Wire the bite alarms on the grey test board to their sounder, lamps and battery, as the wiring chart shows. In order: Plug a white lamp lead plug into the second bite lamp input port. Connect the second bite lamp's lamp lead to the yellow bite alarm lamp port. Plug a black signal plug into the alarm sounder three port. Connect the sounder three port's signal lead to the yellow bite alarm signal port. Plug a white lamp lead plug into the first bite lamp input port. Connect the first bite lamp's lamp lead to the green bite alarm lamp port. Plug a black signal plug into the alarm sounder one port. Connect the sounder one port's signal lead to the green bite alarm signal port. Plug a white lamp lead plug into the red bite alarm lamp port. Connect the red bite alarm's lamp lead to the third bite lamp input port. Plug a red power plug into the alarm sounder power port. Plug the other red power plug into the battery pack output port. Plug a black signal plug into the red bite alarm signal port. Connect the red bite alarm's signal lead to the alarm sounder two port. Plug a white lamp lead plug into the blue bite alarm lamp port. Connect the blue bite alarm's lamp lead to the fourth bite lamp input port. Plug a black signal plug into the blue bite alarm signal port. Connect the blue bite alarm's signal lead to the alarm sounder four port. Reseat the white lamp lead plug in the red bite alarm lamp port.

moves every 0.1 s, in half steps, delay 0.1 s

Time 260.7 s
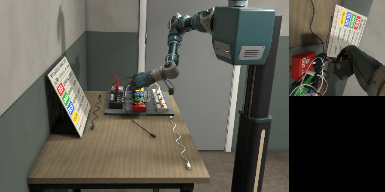C517 R493620671444552565424500435001t518535606i519556608m507545564r490542557l479541552e549540717

R540540509t501507497m500500499l500500499e489520491
R528528503501500501500t501505498i501496498r500500499
R514512500i501495497
Rt500503499i500497498
Rm500500502r500499501l501500501
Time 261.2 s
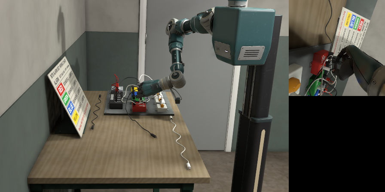C517 R499627672443549566424500435001t519535606i519556608m507545563r490543556l478541551e547544715

Rm500499503r500499502l501499502
Rr500499502
hold
hold
R501506499497500503500
R500512500494500503500
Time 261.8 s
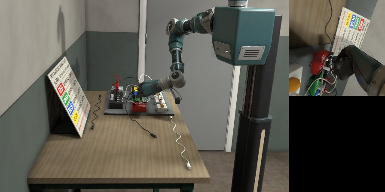C517 R499627672443549566424500435000t518535607i518556608m507544566r490542558l479540553e547544715

R500516500
R501514499
R501510499
R501506499
R503506497
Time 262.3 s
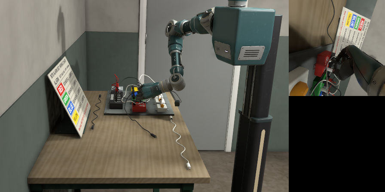C517 R499631673443550565424498435000t518535607i518556608m507544566r490542558l479540553e546546714

R503506497
R504506496
R506504494
hold
R504502499t501504498i501496498m500500501r500500501l500500501
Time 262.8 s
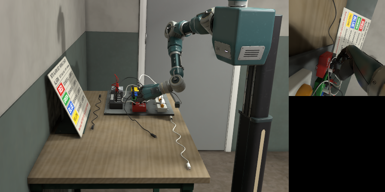C517 R499632672443550565424498435000t518535607i518556608m507544566r490542558l479540553e545547713

Rr500501500
Rt501505498i501495498m500501499r500501499l500501499
Ri501494497m500501498r500501498
Rt502508496i502492496
R504504499t502516491i503485490
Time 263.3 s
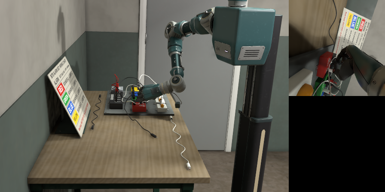C517 R499632672443550565424498435001t518535606i519556608m507545565r490543557l478541552e545547713

R506508500t504524484i505478483
R504512501
R504514501m500500499r500500499l500500499
R506512500
R506514500i506477482
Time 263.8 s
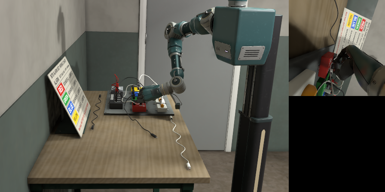C517 R499634672443550565424497435000t517536606i518557608m507545564r490543557l478541552e545548713

R506516500
R507518501
R507518501
R507518501
R507518501
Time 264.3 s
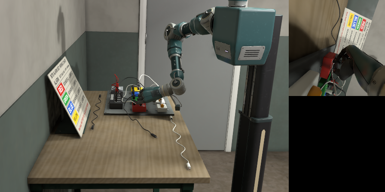C517 R500635672442550565424497435000t516536606i518557608m507545563r490543556l478541551e544550712

hold
hold
R506512500
R504508499
R504504499
R503502497t504518489i504481487
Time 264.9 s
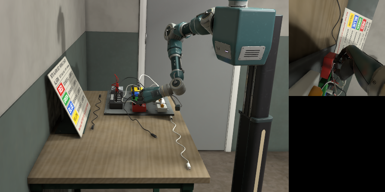C517 R500636672443550565424497435000t515537606i518557609m507545563r490543556l478541551e544550712

R503500497t501506497i501493497
Rt500499500i500501500
hold
Rt500498500i500502500
Rt500497500i500502499
Rt500494501i499507500m500500502r500499501l500499501
